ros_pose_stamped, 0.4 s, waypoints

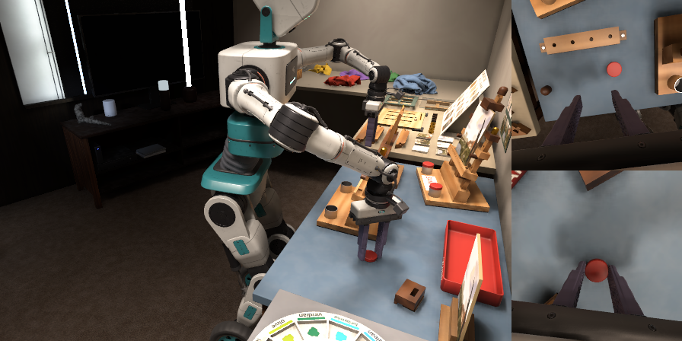R 439 -327 6, 1 -1 -100, -88 -47 0, 40. L 428 228 137, -1 0 -100, -20 -98 0, 54. Base. Camera 353 -1219 669, -24 87 -43, 97 26 -1
right_pose: {position: {x: 0.4391, y: -0.3265, z: 0.0065}, orientation: {x: 0.857, y: -0.515, z: 0.004, w: 0.001}}
right_gripper: {position: 0.0402}
left_pose: {position: {x: 0.4281, y: 0.2281, z: 0.1374}, orientation: {x: 0.995, y: -0.102, z: -0.004, w: 0.001}}
left_gripper: {position: 0.0537}
base: {forward: 0.0000, left: 0.0000, turn_left: 0.000}

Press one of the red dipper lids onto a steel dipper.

right_pose: {position: {x: 0.4236, y: -0.3247, z: 0.0493}, orientation: {x: 0.862, y: -0.507, z: 0.001, w: 0.003}}
right_gripper: {position: 0.0305}
